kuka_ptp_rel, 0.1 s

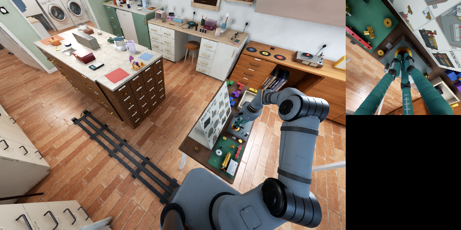R joints 35 -55 54 80 -14 54 5, 607 62 90, 0 0 -100, 0 100 0, 11. Torso joints 862. Base. Camera -1 210 825, 47 32 -82, 57 -82 0

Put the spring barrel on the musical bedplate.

PTP_REL {A1 0.00, A2 -0.08, A3 1.10, A4 -0.06, A5 0.36, A6 -1.23, A7 0.43}
GRIP(7.7)
